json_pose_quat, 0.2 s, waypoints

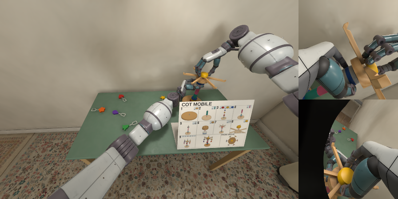R 848 -416 298, 1 1 -100, 11 99 2, 50, tips 21 21 153, 33 91 155, 9 91 155. L 846 -407 214, 1 -99 14, -100 -1 0, 30, tips 22 -24 153, 22 -93 155, 9 -56 78. Base. Head -2 43. Camera 230 -2 644, 73 -3 -69, -4 -100 0
{"right": {"position": [0.848, -0.416, 0.298], "rotation": [0.004, 0.054, 0.999, 0.008], "gripper": 0.050, "thumb": [0.021, 0.021, 0.153], "index": [0.033, 0.091, 0.155], "middle": [0.009, 0.091, 0.155]}, "left": {"position": [0.846, -0.407, 0.214], "rotation": [0.530, 0.465, -0.464, 0.536], "gripper": 0.030, "thumb": [0.022, -0.024, 0.153], "index": [0.022, -0.093, 0.155], "middle": [0.009, -0.056, 0.078]}, "base": [0.000, 0.000, 0.000], "head": [-0.042, 0.756]}

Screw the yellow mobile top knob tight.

{"right": {"position": [0.847, -0.416, 0.298], "rotation": [0.001, 0.054, 0.999, 0.005], "gripper": 0.034, "thumb": [0.022, 0.026, 0.153], "index": [0.033, 0.088, 0.154], "middle": [0.009, 0.089, 0.154]}, "left": {"position": [0.845, -0.406, 0.215], "rotation": [0.529, 0.465, -0.464, 0.536], "gripper": 0.015, "thumb": [0.022, -0.032, 0.152], "index": [0.023, -0.082, 0.153], "middle": [0.009, -0.056, 0.079]}}
